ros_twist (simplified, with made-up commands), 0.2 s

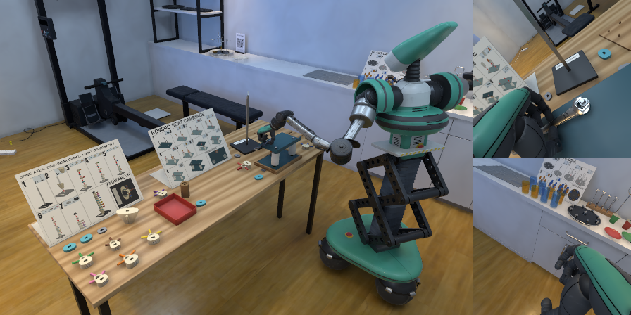R 546 -363 169, 27 22 -94, 64 -77 1, 34, tips 16 13 110, 15 80 110, 6 44 74, -10 40 66, -21 39 60. L 304 618 119, 0 -1 -100, -84 -54 1, 2, tips 18 -34 106, 18 -58 108, 7 -44 65, -9 -41 58, -21 -40 53. Base. Camera -1167 1261 940, 83 -27 -49, -30 -95 1

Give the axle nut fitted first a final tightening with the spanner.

right_twist: {linear: {x: 0.000, y: 0.000, z: 0.000}, angular: {x: 0.00, y: 0.00, z: 0.00}}
right_gripper: {position: 0.034}
right_thumb: {thumb_x: 0.000, thumb_y: 0.000, thumb_z: 0.000}
right_index: {index_x: 0.000, index_y: 0.000, index_z: 0.000}
right_middle: {middle_x: 0.000, middle_y: 0.000, middle_z: 0.000}
right_ring: {ring_x: 0.000, ring_y: 0.000, ring_z: 0.000}
right_little: {little_x: 0.000, little_y: 0.000, little_z: 0.000}
left_twist: {linear: {x: -0.019, y: 0.014, z: 0.007}, angular: {x: 0.02, y: 0.04, z: 0.04}}
left_gripper: {position: 0.000}
left_thumb: {thumb_x: 0.000, thumb_y: 0.000, thumb_z: 0.000}
left_index: {index_x: 0.000, index_y: 0.000, index_z: 0.000}
left_middle: {middle_x: 0.000, middle_y: -0.005, middle_z: -0.007}
left_ring: {ring_x: -0.005, ring_y: -0.003, ring_z: -0.007}
left_little: {little_x: -0.002, little_y: -0.005, little_z: -0.003}
cmd_vel: {linear: {x: 0.000, y: 0.000}, angular: {z: 0.00}}
